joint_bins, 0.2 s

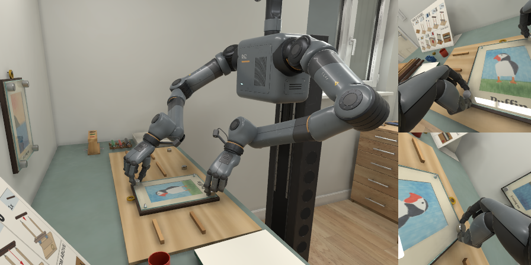R joints 53 33 -84 88 15 -51 63, 603 3 44, 15 -14 -98, 88 47 7, 8, tips 16 29 123, 25 63 124, 6 44 70, -13 40 62. L joints 17 66 -77 132 -6 -80 129, 385 183 42, 9 -18 -98, -79 -61 4, 7, tips 16 -31 123, 25 -64 124, 6 -44 71, -13 -40 63. Torso joints 729. Base. Camera 735 886 425, -38 -89 -23, -92 39 0

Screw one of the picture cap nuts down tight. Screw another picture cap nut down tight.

114 116 152 122 133 96 180 0 129 130 127 128 127 127 128 128 127 128 128 127 152 136 105 127 123 146 64 0 128 128 128 128 128 128 128 128 127 128 128 128 128 128 128 128
